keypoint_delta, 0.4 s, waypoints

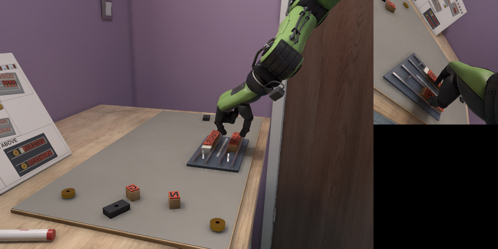R 120 247 756, 11 94 33, -96 0 30, 19, tips 15 23 124, 15 71 125, 6 43 74, -10 40 66. Base. Camera 320, 0 29 96, 100 0 0

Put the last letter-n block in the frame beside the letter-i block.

R500482500496501502504501499t500501500i500500500m500500500r500500500 B500500500
